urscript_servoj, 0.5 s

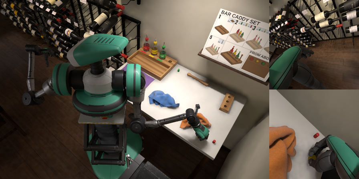R joints -21 -4 101 118 15 -85 28, -129 -633 24, 2 1 -100, -47 -88 -2, 6, tips 15 34 124, 24 52 124, 6 58 125, -10 40 61, -21 40 55. L joints -6 51 48 124 65 -95 3, 384 456 203, 0 0 -100, -100 0 0, 96, tips 15 12 123, 21 -106 124, 4 -106 125, -13 -107 122, -28 -104 102. Torso joints 236. Base. Camera -704 -238 1169, 64 3 -77, 3 -100 -1
servoj([-0.3587, -0.0661, 1.7688, 2.0585, 0.2632, -1.4770, 0.4854]) # right
rq_move(239) # right
set_thumb([0.015, 0.034, 0.124]) # right
set_index([0.024, 0.052, 0.124]) # right
set_middle([0.006, 0.058, 0.125]) # right
set_ring([-0.010, 0.040, 0.061]) # right
set_little([-0.021, 0.040, 0.055]) # right
servoj([-0.1063, 0.8857, 0.8312, 2.1707, 1.1355, -1.6645, 0.0516]) # left
rq_move(0) # left
set_thumb([0.015, 0.012, 0.123]) # left
set_index([0.021, -0.106, 0.124]) # left
set_middle([0.004, -0.106, 0.125]) # left
set_ring([-0.013, -0.107, 0.122]) # left
set_little([-0.028, -0.104, 0.102]) # left
set_torso([0.236])
set_base([0.000, 0.000, 0.0000])

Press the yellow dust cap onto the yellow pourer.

servoj([-0.3275, -0.0056, 1.8378, 2.0986, 0.2678, -1.5806, 0.4175]) # right
rq_move(255) # right
set_thumb([0.015, 0.046, 0.120]) # right
set_index([0.023, 0.047, 0.123]) # right
set_middle([0.006, 0.050, 0.122]) # right
set_ring([-0.010, 0.041, 0.057]) # right
set_little([-0.021, 0.041, 0.051]) # right
servoj([-0.1079, 0.8839, 0.8303, 2.1705, 1.1339, -1.6628, 0.0502]) # left
